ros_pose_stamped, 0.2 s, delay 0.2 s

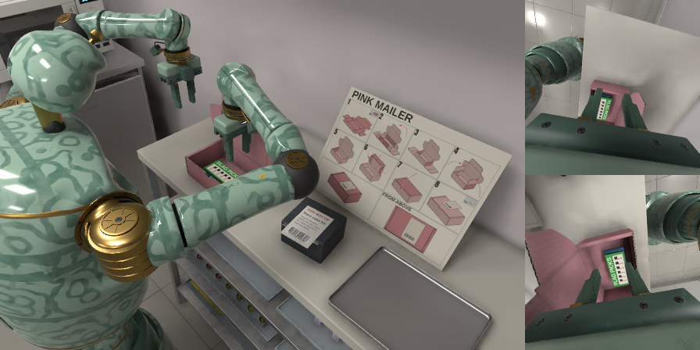R 474 -48 151, 0 5 -100, -100 1 0, 44. L 479 189 202, -1 -5 -100, 100 -1 -1, 36. Base. Camera -44 -702 775, 52 56 -65, 73 -68 0
right_pose: {position: {x: 0.4739, y: -0.0475, z: 0.1510}, orientation: {x: -0.704, y: 0.710, z: 0.018, w: 0.020}}
right_gripper: {position: 0.0441}
left_pose: {position: {x: 0.4793, y: 0.1889, z: 0.2024}, orientation: {x: 0.709, y: 0.705, z: -0.023, w: 0.015}}
left_gripper: {position: 0.0359}
base: {forward: 0.0000, left: 0.0000, turn_left: 0.000}

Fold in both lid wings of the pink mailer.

right_pose: {position: {x: 0.4880, y: -0.1251, z: 0.1986}, orientation: {x: -0.703, y: 0.710, z: 0.029, w: 0.031}}
right_gripper: {position: 0.0371}
left_pose: {position: {x: 0.5491, y: 0.1637, z: 0.2118}, orientation: {x: 0.708, y: 0.704, z: -0.041, w: 0.034}}
base: {forward: 0.0000, left: -0.0001, turn_left: 0.000}
